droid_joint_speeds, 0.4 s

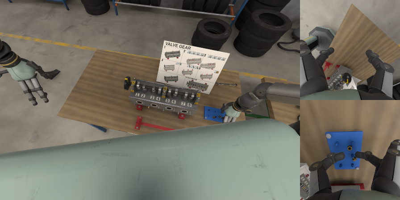R joints 82 85 -131 102 -42 -9 -60, 299 -521 40, -1 1 -100, -96 30 1, 23, tips 0 -21 129, 23 100 132, 0 20 131, -23 102 129. L joints 124 65 -130 99 -80 12 -50, 490 451 315, 0 1 -100, 99 16 0, 83, tips 0 52 145, 23 -102 130, 0 -49 146, -23 -102 129. Torso joints 854. Base. Camera 116 -9 780, 44 -6 -90, -13 -99 0

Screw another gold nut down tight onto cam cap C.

[-0.02, -0.02, -0.01, -0.02, 0.03, 0.01, 0.00, 0.81, 0.000, 0.000, 0.000, 0.000, 0.003, -0.003, 0.000, 0.000, 0.000, 0.000, 0.000, 0.000, 0.00, 0.00, 0.00, 0.00, 0.00, 0.00, 0.00, 0.33, 0.000, 0.000, 0.000, 0.000, 0.000, 0.000, 0.000, 0.000, 0.000, 0.000, 0.000, 0.000, 0.000, 0.000, 0.000, 0.000]
